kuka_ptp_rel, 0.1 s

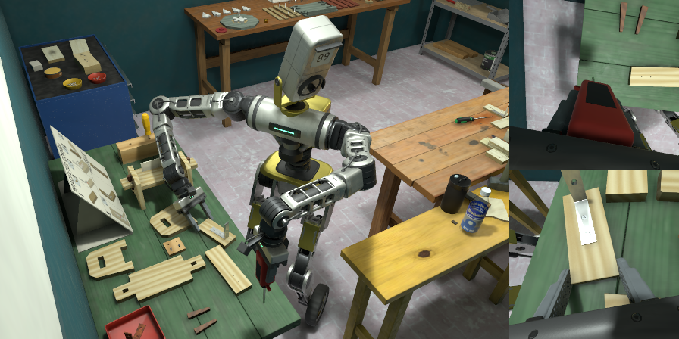R joints 52 76 -83 118 100 -39 -52, 351 -195 839, 13 63 -77, 98 -21 0, 59. L joints 109 21 -108 53 112 -86 -9, 595 172 1055, 7 -6 -100, -63 -77 0, 42. Torso joints 410. Base. Camera 1267 475 1988, -70 -35 -63, -46 89 1

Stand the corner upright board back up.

R: PTP_REL {A1 0.73, A2 0.70, A3 0.74, A4 0.98, A5 0.35, A6 -1.05, A7 0.80}
R: GRIP(49.6)
L: GRIP(31.8)
